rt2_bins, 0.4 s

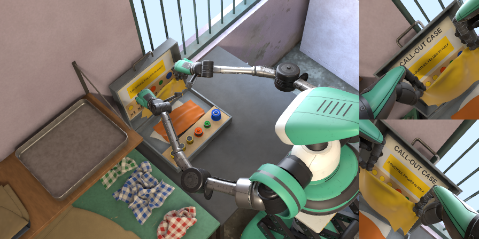R 778 -8 222, 34 5 -94, 93 15 34, 0, tips 13 42 121, 23 42 123, 6 55 122, -10 43 56, -22 42 51. L 780 183 221, 35 -4 -93, -92 14 -36, 0, tips 14 -41 122, 24 -46 124, 5 -53 123, -10 -43 56, -22 -41 51. Base. Camera -221 751 1751, 45 -33 -83, -70 -71 -10

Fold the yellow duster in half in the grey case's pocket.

0 143 128 116 127 123 128 255 128 128 128 128 128 128 128 128 128 128 128 128 128 128 128 142 128 116 127 125 129 255 128 128 128 128 128 128 128 128 128 128 128 128 128 128 128 128 128 128
